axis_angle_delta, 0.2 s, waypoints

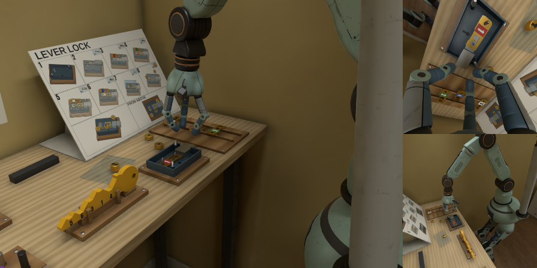R 448 41 83, 7 7 -100, 97 23 8, 31, tips 0 -39 146, 13 8 147, -14 8 147. Base. Camera -184 575 442, 66 -63 -42, -69 -72 0

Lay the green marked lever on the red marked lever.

position: 1.3 -5.2 0.0; rotation: -0.63 0.75 -0.19 2.6; gripper: 3.0; thumb: 0.0 0.0 0.0; index: 0.0 0.0 0.0; middle: 0.1 0.0 0.0
base: -0.1 0.0 0.0
